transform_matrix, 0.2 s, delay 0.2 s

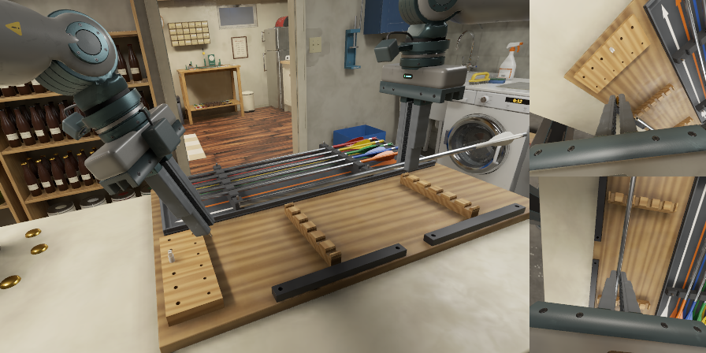R 492 -352 152, 0 0 -100, 98 -21 0, 8. L 572 21 135, -11 -37 -92, 69 -70 19, 7. Base. Camera 202 128 373, 78 -47 -42, -54 -84 -7
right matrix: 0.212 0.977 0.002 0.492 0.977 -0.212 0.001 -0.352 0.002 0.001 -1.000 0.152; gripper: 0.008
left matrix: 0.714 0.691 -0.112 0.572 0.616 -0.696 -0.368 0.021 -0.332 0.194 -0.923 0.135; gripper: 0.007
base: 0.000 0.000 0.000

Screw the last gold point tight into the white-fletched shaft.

right matrix: 0.212 0.977 -0.001 0.497 0.977 -0.212 -0.002 -0.379 -0.002 -0.001 -1.000 0.226; gripper: 0.000
left matrix: -0.205 0.961 -0.185 0.576 0.724 0.022 -0.690 0.010 -0.659 -0.275 -0.700 0.181; gripper: 0.000
